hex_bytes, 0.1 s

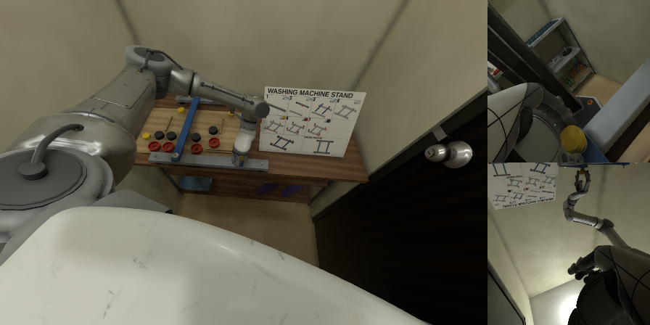R 280 526 -152, 49 -82 28, -60 -9 80, 104, tips 9 -10 133, 25 112 135, 7 113 135, -11 113 131. L -18 637 420, -1 100 1, 33 0 94, 39, tips 14 -23 134, 26 -78 135, 7 -78 136, -11 -44 66. Base. Camera 718, 0 85 53, 100 0 0

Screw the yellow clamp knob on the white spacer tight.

8008008008008008000008008008008008008008008008008008008008008008007FC80555CA1B8008008008008008008008008008007FD80C800800800
